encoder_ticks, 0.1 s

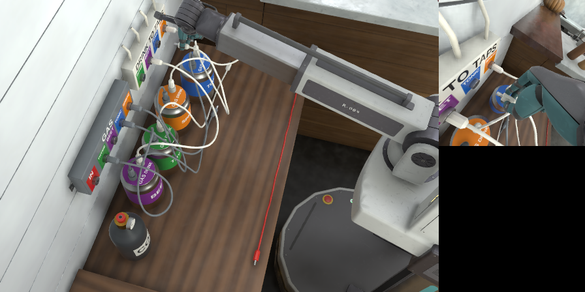R joints -5 97 202 -25 -82 83, 799 -2 1082, 14 21 -97, 29 -94 -17, 12, tips 15 35 122, 24 61 123, 7 62 123, -8 29 63, -17 31 56. Torso joints 709. Base. Camera 194 771 2155, 26 -42 -87, -85 -53 0
1995,3151,202,1764,1118,2989,12,15,35,122,24,61,123,7,62,123,-8,29,63,-17,31,56,709,0,0,2048

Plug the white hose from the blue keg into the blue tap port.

1995,3151,202,1764,1118,2988,0,18,49,117,22,52,121,6,55,120,-8,29,62,-17,31,57,709,0,0,2048
